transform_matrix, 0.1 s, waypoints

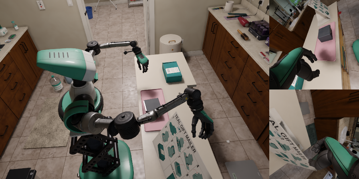R 587 -405 1187, -36 -60 -71, 87 6 -49, 29, tips 15 25 124, 21 69 126, 4 69 125, -12 69 122, -27 72 109. L 448 342 1064, 1 0 -100, -48 88 0, 31, tips 15 -24 124, 24 -70 126, 7 -70 126, -10 -40 66, -22 -39 59. Base. Camera 262 -874 2007, 6 73 -68, 98 -16 -8
right matrix: -0.341 0.868 -0.360 0.587 0.795 0.062 -0.603 -0.405 -0.502 -0.492 -0.711 1.187; gripper: 0.029; thumb: 0.015 0.025 0.124; index: 0.021 0.069 0.126; middle: 0.004 0.069 0.125; ring: -0.012 0.069 0.122; little: -0.027 0.072 0.109
left matrix: -0.878 -0.479 0.005 0.448 -0.479 0.878 0.001 0.342 -0.005 -0.002 -1.000 1.064; gripper: 0.031; thumb: 0.015 -0.024 0.124; index: 0.024 -0.070 0.126; middle: 0.007 -0.070 0.126; ring: -0.010 -0.040 0.066; little: -0.022 -0.039 0.059
base: 0.000 0.000 0.000

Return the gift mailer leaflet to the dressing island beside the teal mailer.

right matrix: -0.343 0.871 -0.353 0.563 0.799 0.073 -0.597 -0.408 -0.494 -0.487 -0.720 1.147; index: 0.021 0.068 0.125; middle: 0.004 0.070 0.125
left matrix: -0.875 -0.483 0.013 0.449 -0.483 0.875 -0.004 0.343 -0.010 -0.010 -1.000 1.063; index: 0.024 -0.069 0.126; ring: -0.010 -0.040 0.065; little: -0.021 -0.040 0.058
base: 0.000 -0.001 0.000
